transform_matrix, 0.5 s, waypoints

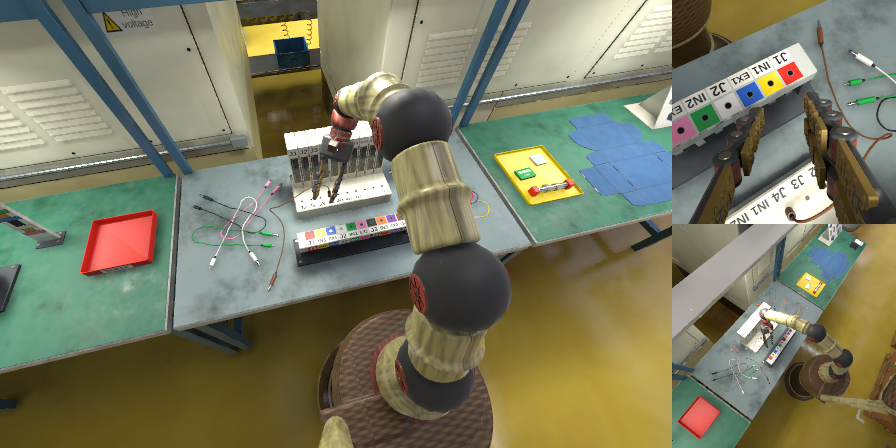R 573 85 223, -45 37 -81, 49 86 13, 39. Base. Camera 46 176 928, 50 -12 -86, -23 -97 0
matrix: -0.749 0.485 -0.452 0.573 0.334 0.865 0.375 0.085 0.572 0.130 -0.810 0.223; gripper: 0.039
base: 0.000 0.000 0.000

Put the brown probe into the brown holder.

matrix: -0.905 -0.159 -0.395 0.525 -0.207 0.975 0.081 0.154 0.372 0.155 -0.915 0.208
